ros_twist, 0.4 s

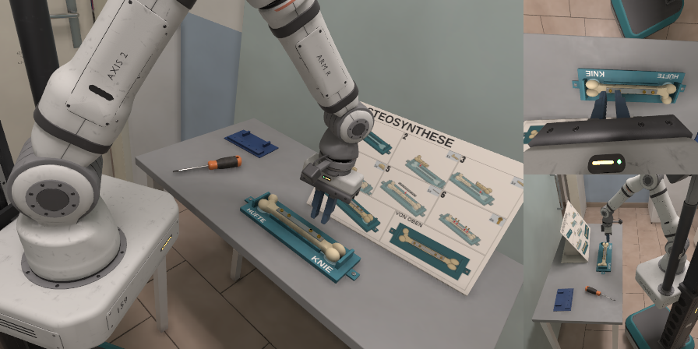R 459 248 117, 0 0 -100, -93 37 1, 14. Base. Camera 433 -363 596, -15 82 -56, 96 26 12

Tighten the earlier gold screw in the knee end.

twist: {linear: {x: -0.011, y: -0.021, z: 0.038}, angular: {x: -0.01, y: 0.00, z: 0.00}}
gripper: {position: 0.060}
cmd_vel: {linear: {x: 0.000, y: 0.000}, angular: {z: 0.000}}
